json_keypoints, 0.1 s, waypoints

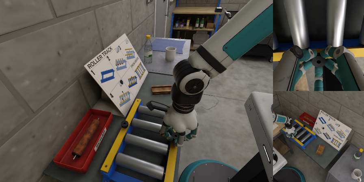R 409 121 84, 0 0 -100, -84 -54 0, 24, tips 0 -19 146, 19 -6 146, 12 16 146, -11 17 146, -19 -6 146. Base. Camera 425 426 527, 29 -72 -63, -94 -34 -5
{"arm": {"points": [408.1, 120.9, 203.6, 427.0, 132.9, 83.7, 390.4, 109.1, 83.5], "thumb": [0.0, -19.0, 146.2], "index": [18.9, -5.8, 145.9], "middle": [12.1, 16.5, 145.7], "ring": [-11.4, 16.6, 145.9], "little": [-19.0, -5.9, 145.7]}, "base": [0.0, 0.0, 0.000]}

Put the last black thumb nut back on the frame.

{"arm": {"points": [407.1, 120.8, 201.0, 419.7, 129.0, 81.1, 395.5, 112.5, 81.0], "thumb": [0.0, -18.0, 145.7], "index": [18.0, -4.8, 145.4], "middle": [11.6, 15.0, 145.3], "ring": [-10.4, 15.1, 145.4], "little": [-18.0, -5.4, 145.2]}, "base": [-0.3, -0.2, 0.000]}
